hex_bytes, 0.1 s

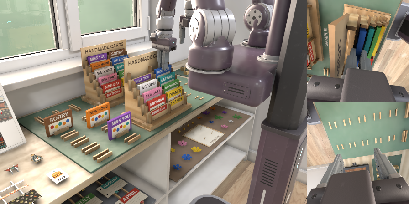R 176 268 1298, -1 100 0, -76 0 65, 70. L 44 329 1093, -3 100 -3, 76 0 -65, 11. Base. Camera 1289, 0 42 91, 100 -1 0

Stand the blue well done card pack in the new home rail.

80080080080080080041C800800800800800800FFF800800800
